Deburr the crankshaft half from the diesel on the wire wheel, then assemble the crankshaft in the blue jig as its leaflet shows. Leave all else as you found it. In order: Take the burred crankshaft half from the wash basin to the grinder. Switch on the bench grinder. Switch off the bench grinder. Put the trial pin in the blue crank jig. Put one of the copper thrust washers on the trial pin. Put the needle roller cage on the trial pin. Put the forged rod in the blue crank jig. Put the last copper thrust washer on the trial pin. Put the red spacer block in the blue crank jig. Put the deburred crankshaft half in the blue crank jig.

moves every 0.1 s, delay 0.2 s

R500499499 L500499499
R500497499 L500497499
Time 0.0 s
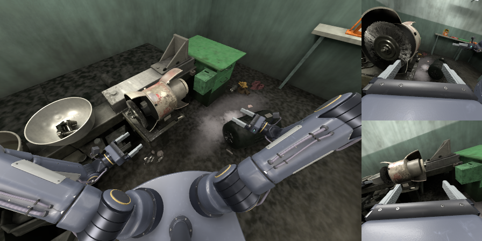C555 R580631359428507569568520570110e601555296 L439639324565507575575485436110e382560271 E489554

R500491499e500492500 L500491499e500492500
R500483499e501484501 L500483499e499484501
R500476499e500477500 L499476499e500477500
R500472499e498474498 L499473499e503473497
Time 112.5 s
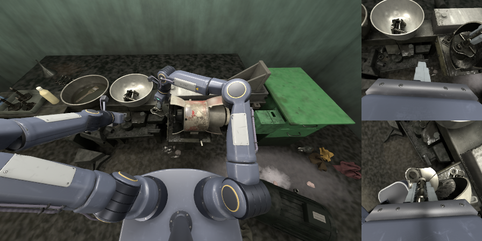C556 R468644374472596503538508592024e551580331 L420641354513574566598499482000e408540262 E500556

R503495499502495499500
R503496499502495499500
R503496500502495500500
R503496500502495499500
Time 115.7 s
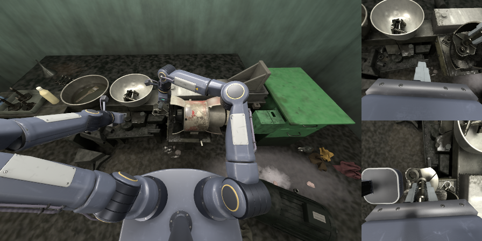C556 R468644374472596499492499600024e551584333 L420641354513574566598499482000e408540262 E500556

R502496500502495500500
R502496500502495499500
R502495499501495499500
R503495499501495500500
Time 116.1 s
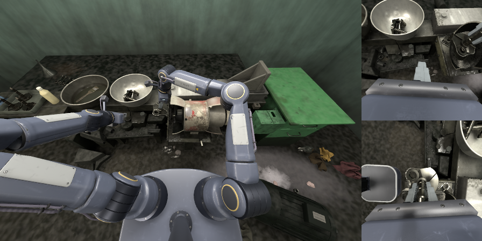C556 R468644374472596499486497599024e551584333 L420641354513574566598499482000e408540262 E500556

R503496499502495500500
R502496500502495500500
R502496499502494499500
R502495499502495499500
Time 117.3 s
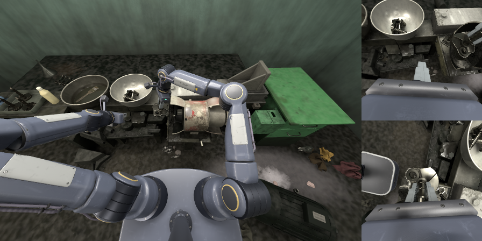C556 R468644374473596497466493594024e550585334 L420641354513574566598499482000e408540262 E500556

R502495499502495500500
R502495500501495499500
R502495499501495499500
R502496499502495500500
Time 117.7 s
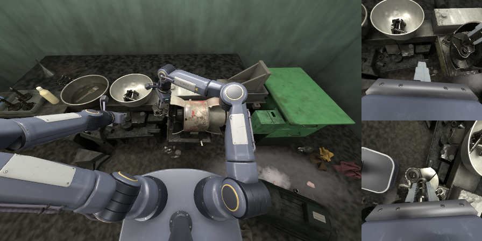C556 R468644374472596497461491592024e551586334 L420641354513574566598499482000e408540262 E500556

R502496499502495500500
R502495499502495500500
R502495499502494500500
R503496499502495500500
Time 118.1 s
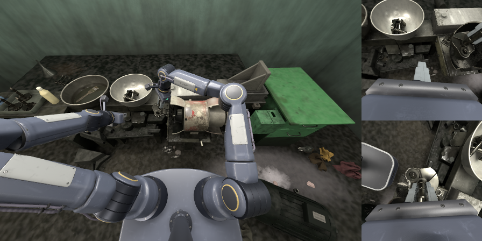C556 R468644374473596497455490589024e550586334 L420641354513574566598499482000e408540262 E500556

R503496499501495500500
R502496499501495499500
R502496500502495499500
R503496500502495499500
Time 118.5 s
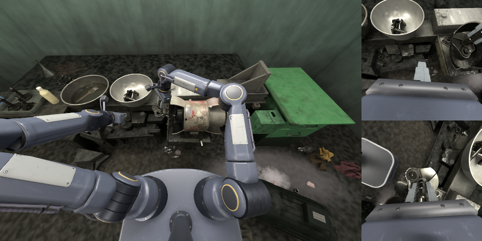C556 R468644374472596496448489585024e550587334 L420641354513574566598499482000e408540262 E500556

R503495499502496500500
R503495499501496500500
R502495500501497500500
R502496500501497500500
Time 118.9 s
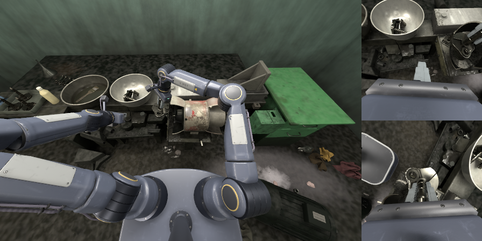C556 R468644374473596496443488581024e550587334 L420641354513574566598499482000e408540262 E500556

R502496499502497500500
R502495499502497500500
R502495499501497499500
R502495499501497499500
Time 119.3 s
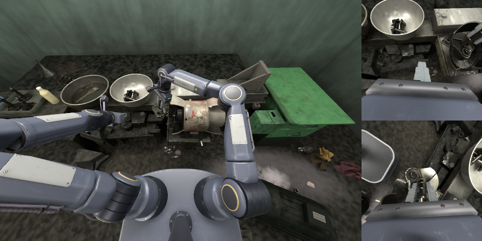C556 R468644374473596495440487579024e550587334 L420641354513574566598499482000e408540262 E500556

R502496499501497500500
R503495500502497500500
R502495499501497500500
R502495499501497500500
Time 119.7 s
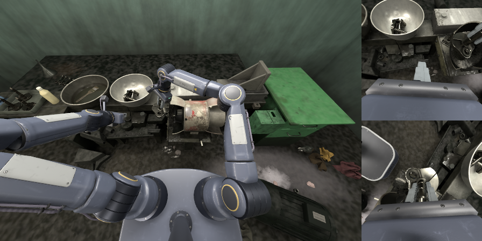C556 R468644374474596495436486576024e550588334 L420641354513574566598499482000e408540262 E500556

R502495499501497500500
R502495499502497500500
R502496499501497500500
R502496499501497500500
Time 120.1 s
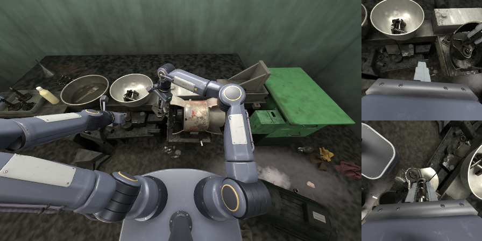C556 R468644374474596495434486573024e550588334 L420641354513574566598499482000e408540262 E500556

R502495499501497500500
R502495499502497500500
R502495499502497500500
R502495499501497500500
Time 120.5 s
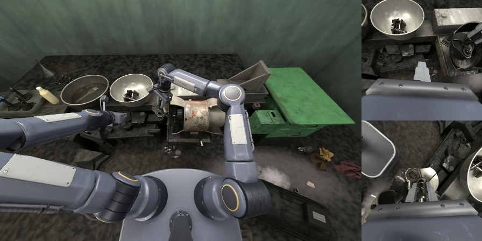C556 R468644374474596495431485571024e550588334 L420641354513574566598499482000e408540262 E500556

R502495500501497499500
R502496500501497499500
R502496499502497500500
R503496499501497500500
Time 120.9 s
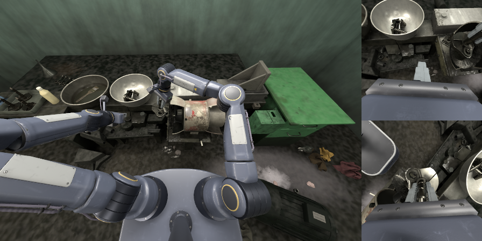C556 R468644374474596495428485568024e549588335 L420641354513574566598499482000e408540262 E500556

R502495499501497500500
R502496499501497499500
hold
R502496499501499500500
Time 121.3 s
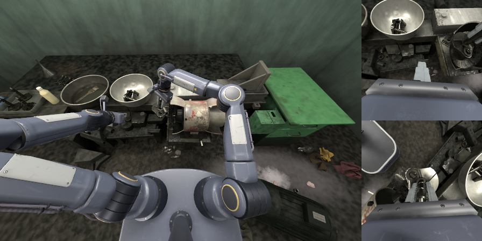C556 R468644374474596494426484565024e549588335 L420641354513574566598499482000e408540262 E500556

hold
hold
R502495499
hold
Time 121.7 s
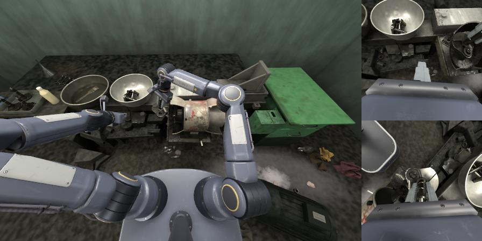C556 R468644374474596494425484564024e549588335 L420641354513574566598499482000e408540262 E500556

hold
R501496499
R500496499
R498495499
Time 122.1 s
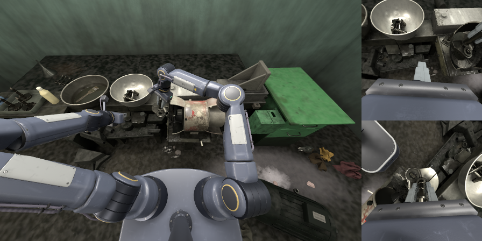C556 R468644374474596494425484564024e549588335 L420641354513574566598499482000e408540262 E500556

R496495496
R494498484499500501500
R495501472497502500500
R497502467495502500500
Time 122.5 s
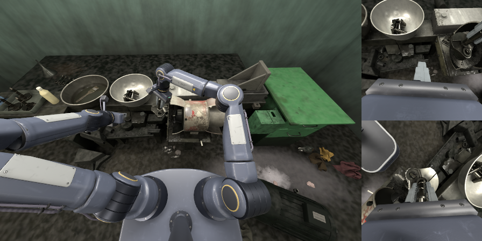C556 R467644373475597495425484564024e548588334 L419641354513574566598499482000e408540261 E500556

R499502468495503501500
R502501472496503501500
R505501473496502500500
R507502475495502500500
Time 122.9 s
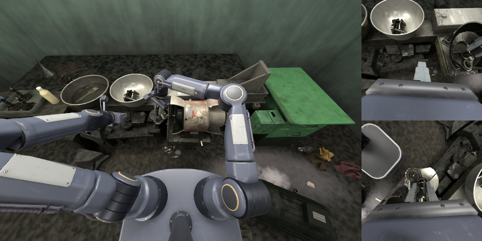C556 R465647361475596489427488567024e551588334 L419641354513574566598499482000e408540262 E500556

R507503476495502501500
R508502478495503501500
R509501479496503500500
R512502481495503500500
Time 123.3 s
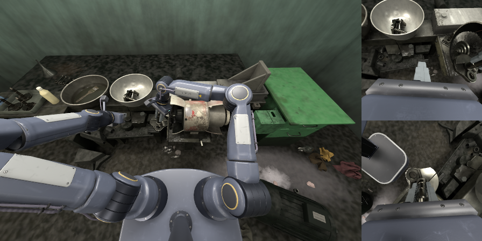C556 R467649351474595484429493570024e556587334 L419641354513574566598499482000e408540262 E500556

R514503483495502500500
R517503486495502500500
R518502489496502500500
R513500494
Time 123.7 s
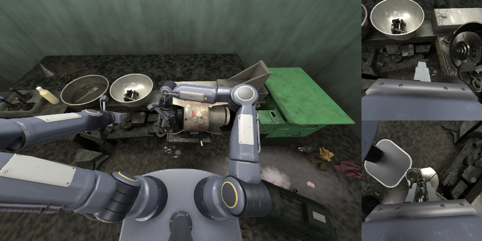C556 R472652344474594478432499573024e561588334 L419641354513574566598499482000e407540262 E500556

hold
R501495499500500501500
hold
R501496499
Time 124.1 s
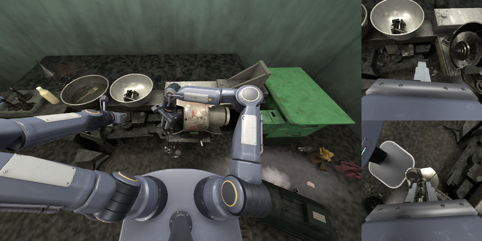C556 R476653342474593476433501574024e565588333 L419641354513574566598499482000e407540262 E500556

hold
hold
hold
hold
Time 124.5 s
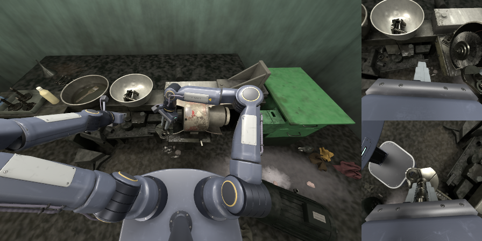C556 R476653342474593476433501574024e566588333 L419641354513574566598499482000e407540262 E500556

R500497500
hold
hold
hold
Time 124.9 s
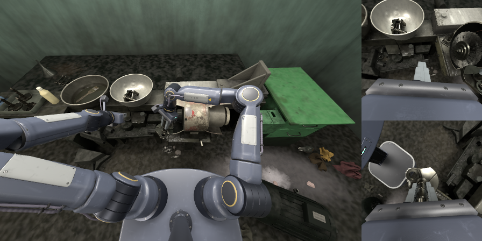C556 R476654342474593476433501574024e566588333 L419641354513574566598499482000e407540262 E500556

hold
hold
hold
hold
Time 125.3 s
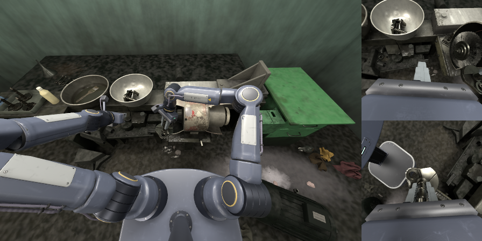C556 R476654342474593476433501574024e565588333 L419641354513574566598499482000e407540262 E500556

hold
hold
hold
hold
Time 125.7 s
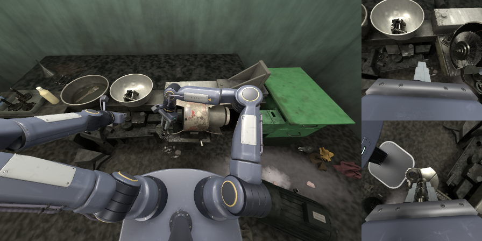C556 R476654342474593476433501574024e565588333 L419641354513574566598499482000e407540262 E500556

hold
hold
hold
hold
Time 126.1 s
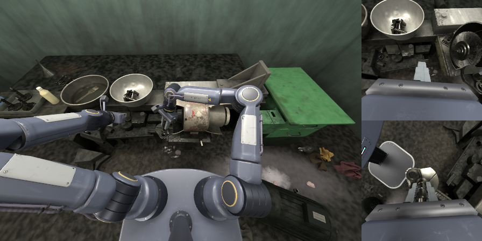C556 R476654342474593476433501574024e565588333 L419641354513574566598499482000e407540262 E500556

hold
hold
hold
hold
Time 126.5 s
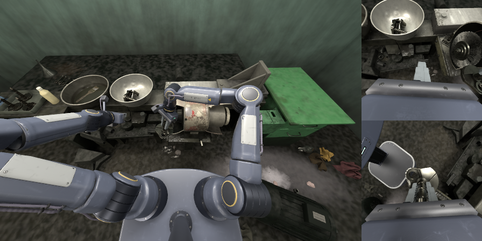C556 R476654342474593476433501574024e565588333 L419641354513574566598499482000e407540262 E500556

R502496501
R503496502
R503496502
R502496502
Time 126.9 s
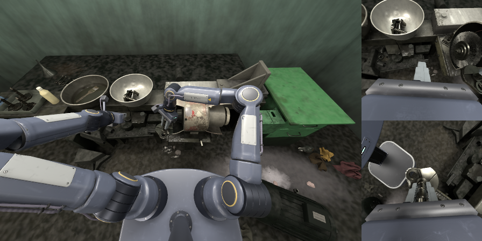C556 R476654342474593476433501574024e565588333 L419641354513574566598499482000e407540262 E500556

hold
R502497502
hold
hold
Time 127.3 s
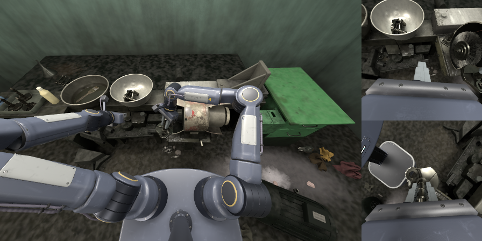C556 R476654343474593475433501574024e566589333 L419641354513574566598499482000e407540262 E500556

R501495499
hold
hold
hold
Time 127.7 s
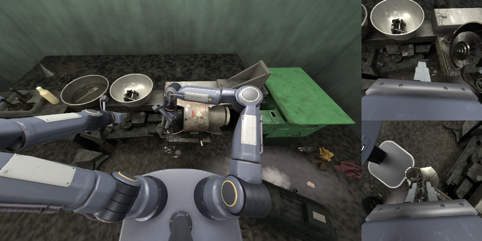C556 R476654343474593476433501574024e566589333 L419641354513574566598499482000e407540262 E500556

hold
R501496500
hold
hold
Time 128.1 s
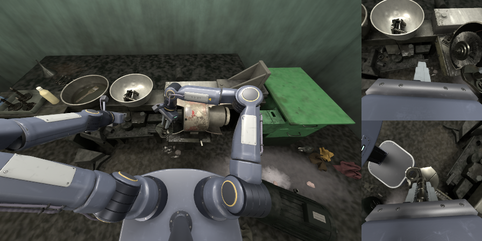C556 R476654343474593476433501574024e566589333 L419641354513574566598499482000e407540262 E500556

R502496500
hold
hold
R501496500
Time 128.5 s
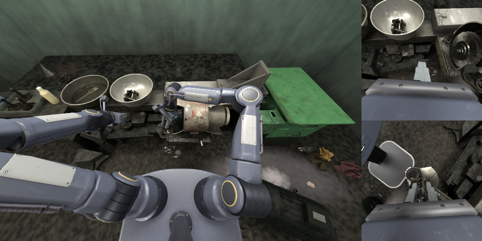C556 R476654343474593475433501574024e566589333 L419641354513574566598499482000e407540262 E500556

hold
hold
hold
hold
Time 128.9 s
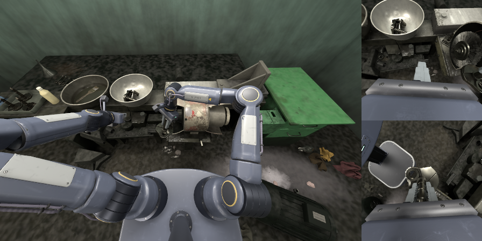C556 R476654343474593475433501574024e566589333 L419641354513574566598499482000e407540262 E500556

R502496501
hold
hold
hold
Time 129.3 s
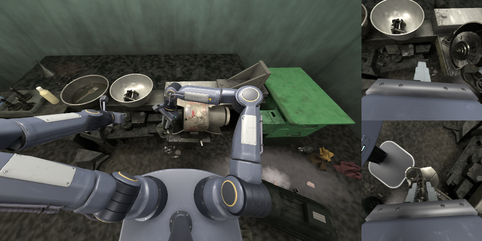C556 R476654343474593475433501574024e566589333 L419641354513574566598499482000e407540262 E500556

R501496500
hold
hold
hold
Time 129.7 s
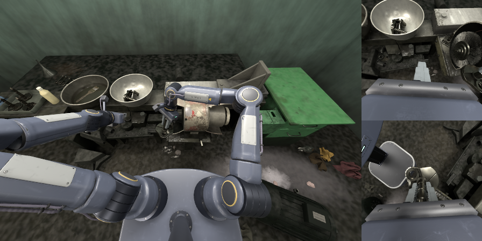C556 R476654343474593475433501574024e566589334 L419641354513574566598499482000e407540262 E500556

hold
hold
hold
hold
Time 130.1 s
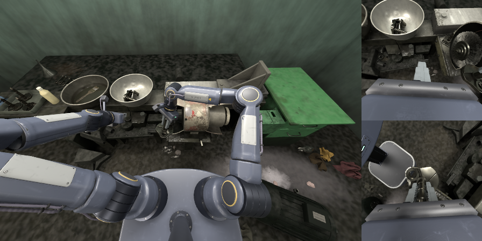C556 R476654343474593475433501574024e566589334 L419641354513574566598499482000e407540262 E500556

hold
hold
R501495500
R501495499
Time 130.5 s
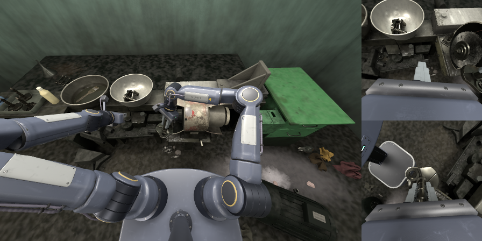C556 R476654343474593475433501574024e566589334 L419641354513574566598499482000e407540262 E500556

R500495498
R499495496500499500500
R497495495500493501500
R496495494500487502500
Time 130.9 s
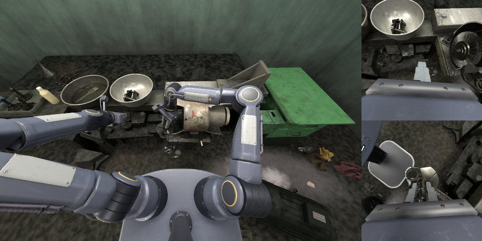C556 R476654343474593476433501574024e566589333 L419641354513574566598499482000e407540262 E500556

R497496496501484502500
R499496498501483502500
R500496500501483502500
R499496499501483503500
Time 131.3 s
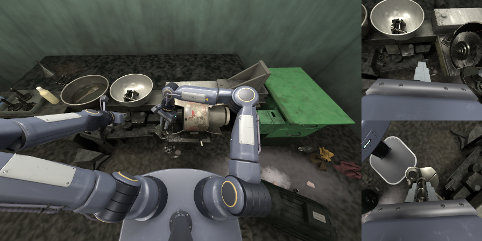C556 R475653341477593472421499561024e563590334 L419641354513574566598499482000e407540262 E500556

R499495499501483503500
R500495499501484502500
R500496500501484502500
R500496500501483502500
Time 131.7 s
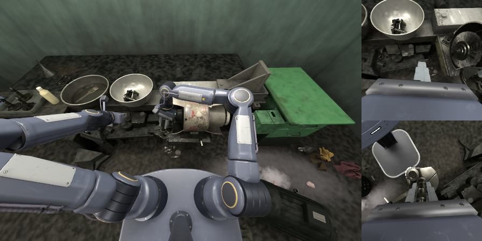C556 R474653341482593468408496540024e560593335 L419641354513574566598499482000e407540262 E500556

R502496502501483502500
R503496502501485502500
R503496502501490502500
hold
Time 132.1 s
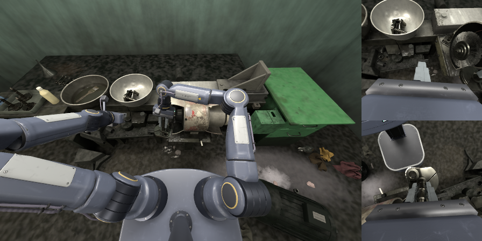C556 R474653342488593467402493517024e556595336 L419641354513574566598499482000e407540262 E500556

hold
hold
hold
hold
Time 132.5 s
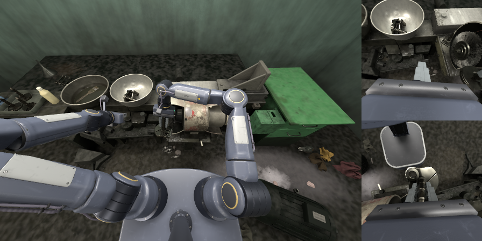C556 R475653342489594467401492511024e555595336 L419641354513574566598499482000e407540262 E500556

hold
hold
hold
hold
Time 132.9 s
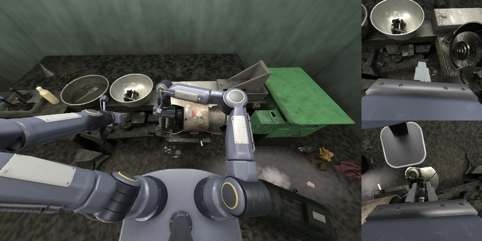C556 R475653342489594467401492511024e555595336 L419641354513574566598499482000e407540262 E500556

hold
hold
hold
hold
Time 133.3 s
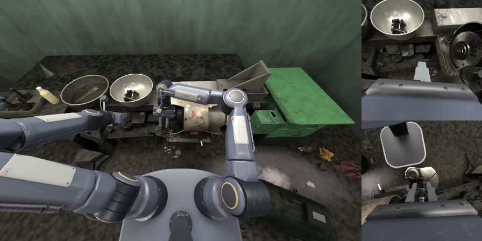C556 R475653342489594467401492511024e555595336 L419641354513574566598499482000e407540262 E500556

hold
hold
hold
hold
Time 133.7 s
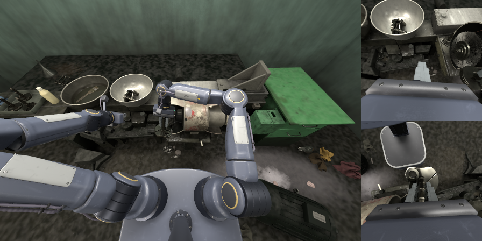C556 R475653342489594467401492511024e555595336 L419641354513574566598499482000e407540262 E500556

hold
hold
R502497501502499500500
R502497503504499500500
